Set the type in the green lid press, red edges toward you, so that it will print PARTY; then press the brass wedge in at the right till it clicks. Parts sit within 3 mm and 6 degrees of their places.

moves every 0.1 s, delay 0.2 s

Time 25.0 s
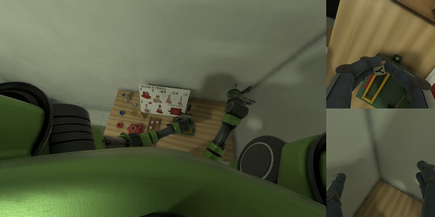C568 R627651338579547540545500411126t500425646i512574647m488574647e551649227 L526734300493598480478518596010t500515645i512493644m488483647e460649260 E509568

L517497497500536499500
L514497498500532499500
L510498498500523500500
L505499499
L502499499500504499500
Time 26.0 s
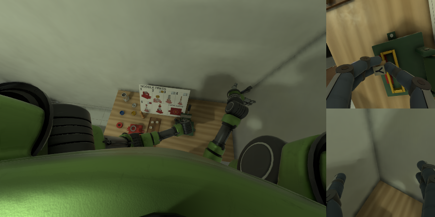C568 R627651338579547540545500411126t500425646i512574647m488574647e551649227 L537733299482598490550518585010t500515645i512493644m488483647e461649260 E509568

L499500507500499500500
L499502513500498501500
L499506512
L499510505
L499512500
L499512499
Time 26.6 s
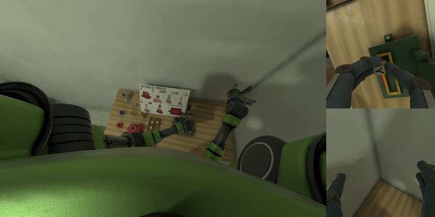C568 R627651338579547540545500411126t500425646i512574647m488574647e551649227 L537734303481598489548519586010t500515645i512493644m488483647e464648262 E509568

L499512499
L498513499
L499511501
L498508501
L498506501
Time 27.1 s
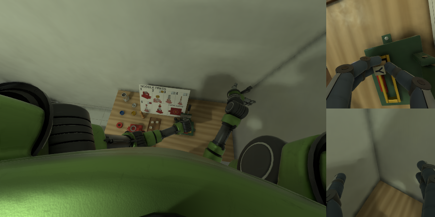C568 R627651338579547540545500411126t500425646i512574647m488574647e551649227 L537740303481598489548519586010t500515645i512493644m488483647e466648263 E509568

L497505500
L497504499
hold
Lt500494498m500513495
hold
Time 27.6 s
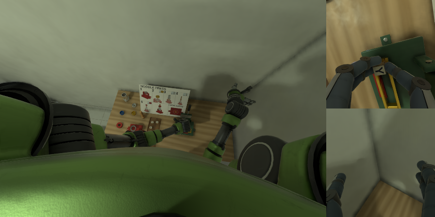C568 R627651338579547540545500411126t500425646i512574647m488574647e551649227 L536743303481598489548519586010t500515645i512493644m488483647e467648263 E509568

hold
L499500499
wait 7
Lt500496499m500510497
Lt500499500m500503499
Lt500501500i500499500m500499500
Lt500503500i500497500m500498500
Lt500504500i500496500m500497500
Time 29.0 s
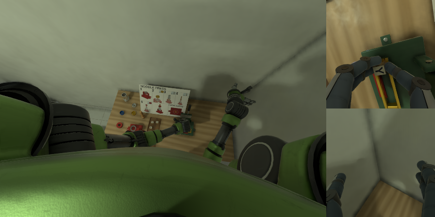C568 R627651338579547540545500411126t500425646i512574647m488574647e551649227 L536743303481598489548519586010t500515645i512493644m488483647e467648263 E509568

Lt500506500i500494500m500496499
Lt500509501i500489502m500495500
Lt500510501i500490502m500498499
Lt500506501i500492502
Lt500501500i500495501
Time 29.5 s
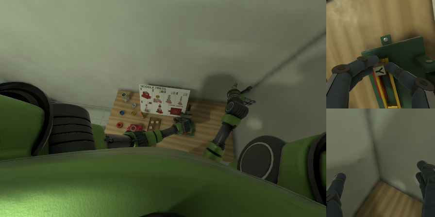C568 R627651338579547540545500411126t500425646i512574647m488574647e551649227 L536743303481598489548519586021t500520645i512487644m488478647e467648263 E509568

L499496499500499500500t500498500
L495485498500497500500
L486478495499492502500
L469482490498481505500
L453492486496471508500
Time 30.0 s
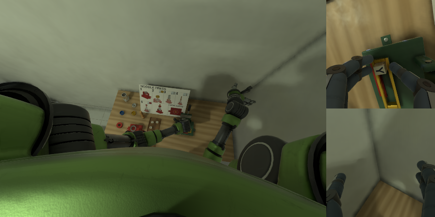C568 R627651338579547540545500411126t500425646i512574647m488574647e551649227 L536743303481598489547519586030t500525645i512478646m488477646e466648263 E509568

L444500483494465510500
L442504482493464511500
L442505482492464513500
L443505483490465514500
L443505483489466515500
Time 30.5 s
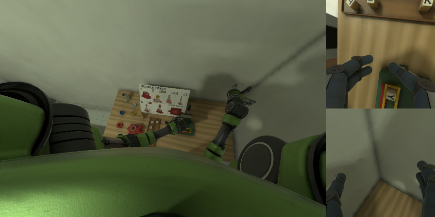C568 R627651338579547540545500411126t500425646i512574647m488574647e551649227 L516738297478594473505528596029t500524645i512478646m488477646e455650259 E509568

L444505483488466516500
L444505483487467516500
L445505484487467516500
L446505483487467516500
L447505484487468515500
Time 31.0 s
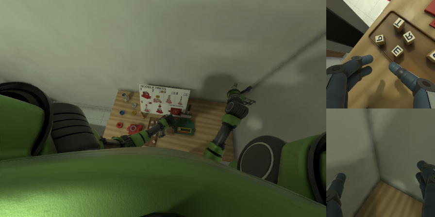C568 R627651338579547540545500411126t500425646i512574647m488574647e551649227 L490740289480582446447538576029t500524645i512478646m488477646e450650257 E509568

L453504485488472512500
L462503488490477509500
L477502492494487506500
L490501496497495503500
hold
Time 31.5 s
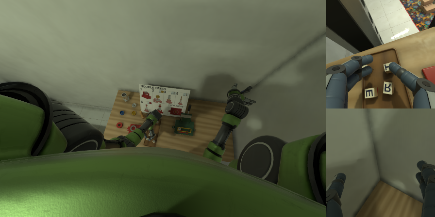C568 R627651338579547540545500411126t500425646i512574647m488574647e551649227 L469742282497566425413535534029t500524645i512478646m488477646e449650256 E509568

hold
L500501500
L500508499501500500500
L500515499
L500519499
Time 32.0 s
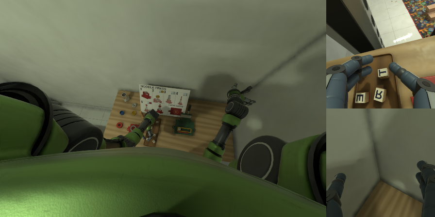C568 R627651338579547540545500411126t500425646i512574647m488574647e551649227 L466742281499564423410533529029t500524645i512478646m488477646e450650257 E509568

L500519499
L500513499
hold
hold
hold
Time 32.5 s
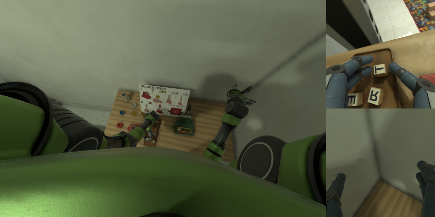C568 R627651338579547540545500411126t500425646i512574647m488574647e551649227 L466749281499564423410533529029t500524645i512478646m488477646e453650262 E509568

Lt500496500i500503500m500503500
Lt500489500i500511500m500511500
Lt500489500
Lt500499500i500501500m500501500
Lt500497498i500501499m500503498
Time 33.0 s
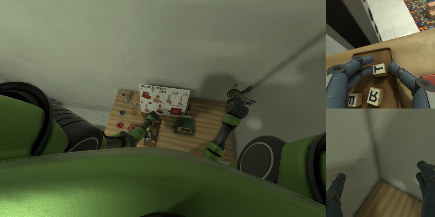C568 R627651338579547540545500411126t500425646i512574647m488574647e551649227 L466750281499564423410533529022t500520645i512481646m488480646e453650263 E509568

Lt500494496i500502498m500506497
L500497499t500491496i500505498m500507497
L501484499500499500500m500508498
L505471500500496500500t500494498i500503499m500509497
L520466504500487500500t500495499
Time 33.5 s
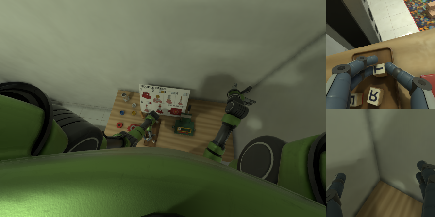C568 R627651338579547540545500411126t500425646i512574647m488574647e551649227 L466750281499564423410533529013t500515644i512488645m488482646e452650262 E509568

L537469509500476500500m500510497
L551478513500468499500
L557486514500464499500
L560493514500463499500
L561497514500462499500
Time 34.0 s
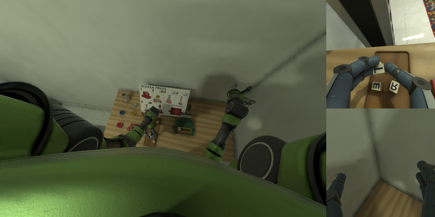C568 R627651338579547540545500411126t500425646i512574647m488574647e551649227 L479737284518565426406533506011t500515644i512490644m488482646e451650259 E509568

L561499514500462499500
L561500513500461499500
L561500513500461499500
L562500512500461499500
L562500512500461499500
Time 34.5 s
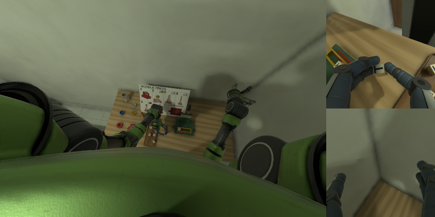C568 R627651338579547540545500411126t500425646i512574647m488574647e551649227 L507736291556565449418534453011t500515644i512490644m488482646e453649263 E509568

L561500512501462499500
L555499511501465499500
L545499509501471499500
L528500505500482499500
L512500502500491499500
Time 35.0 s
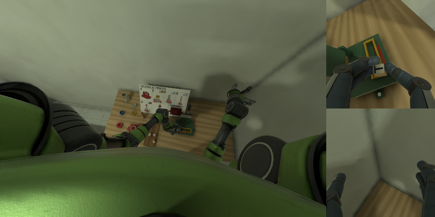C568 R627651338579547539545500411126t500425646i512574647m488574647e551649227 L535736298575565489458535416011t500515644i512490644m488482646e453650261 E509568

hold
hold
hold
hold
L500505498500501500500
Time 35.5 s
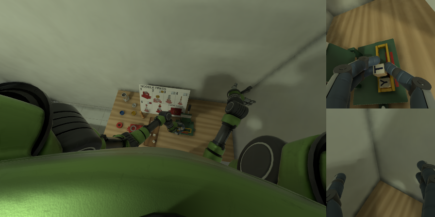C568 R627651338579547540545500411126t500425646i512574647m488574647e551649227 L543736300576565502472535410011t500515644i512490644m488482646e454650261 E509568

L500511498
L500514499
L499513500t500494498i500501500m500511496
L498510501
L498508501
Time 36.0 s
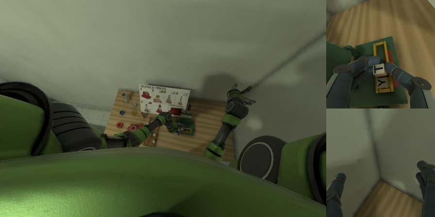C568 R627651338579547540545500411126t500425646i512574647m488574647e551649227 L543739299576565501472535411011t500515644i512490644m488482646e455649262 E509568

L498507500
L498506500
L497505499
hold
hold
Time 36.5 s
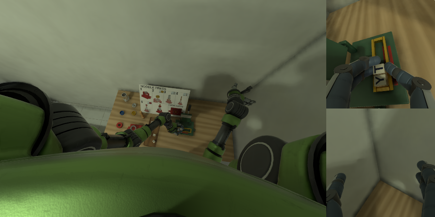C568 R627651338579547540545500411126t500425646i512574647m488574647e551649227 L542743300576565501472535411011t500515644i512491644m488482646e457649265 E509568

Lt500496499m500508498
Lt500499500m500503499
Lt500501500i500499500m500499500
Lt500503500i500498500m500498500
Lt500504500i500496500m500497499
Lt500506500i500495500m500496499
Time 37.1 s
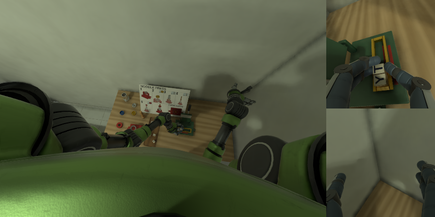C568 R627651338579547540545500411126t500425646i512574647m488574647e551649227 L542743300576565501472535411011t500515644i512491644m488481647e457649265 E509568

Lt500508501i500491502m500496500
Lt500510502i500491502m500498500
L498499498t500510502i500493502m500500501
L494488497500501501500t500510502i500495501m500501500
L487477496501502501500t500504501
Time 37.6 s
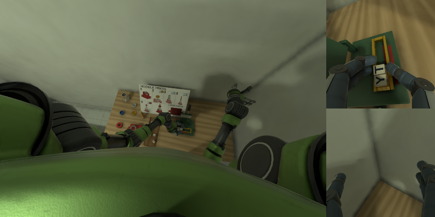C568 R627651338579547540545500411126t500425646i512574647m488574647e551649227 L542743300576565501472535411022t500518644i512483645m488476646e457649265 E509568

L469479494502504503500t500499500
L450490491503506505500t500497500
L438500490503508507500
L435504490503508508500
L436505490503508509500
